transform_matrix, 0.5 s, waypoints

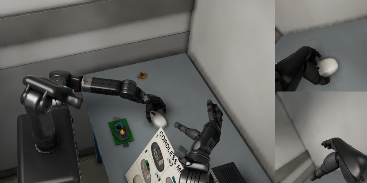R 439 -34 507, -5 98 -20, 90 14 42, 96, tips 15 -12 123, 21 106 124, 4 106 125, -13 107 122, -28 104 102. L 461 369 36, 15 -33 -93, -91 -42 0, 51, tips 15 -2 124, 15 -92 126, 6 -44 74, -10 -40 66, -22 -39 60. Base. Camera 114 -647 1300, 17 68 -72, 97 -24 0
right matrix: -0.438 0.897 -0.052 0.439 0.160 0.135 0.978 -0.034 0.885 0.420 -0.203 0.507; gripper: 0.096; thumb: 0.015 -0.012 0.123; index: 0.021 0.106 0.124; middle: 0.004 0.106 0.125; ring: -0.013 0.107 0.122; little: -0.028 0.104 0.102
left matrix: 0.389 -0.909 0.151 0.461 -0.846 -0.417 -0.333 0.369 0.365 0.002 -0.931 0.036; gripper: 0.051; thumb: 0.015 -0.002 0.124; index: 0.015 -0.092 0.126; middle: 0.006 -0.044 0.074; ring: -0.010 -0.040 0.066; little: -0.022 -0.039 0.060
base: 0.000 0.000 0.000

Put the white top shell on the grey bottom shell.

right matrix: -0.438 0.897 -0.053 0.439 0.161 0.136 0.978 -0.034 0.885 0.420 -0.204 0.507
left matrix: 0.390 -0.908 0.151 0.460 -0.845 -0.418 -0.333 0.370 0.365 0.002 -0.931 0.024; gripper: 0.050; thumb: 0.015 -0.003 0.124; ring: -0.010 -0.041 0.065; little: -0.021 -0.039 0.059
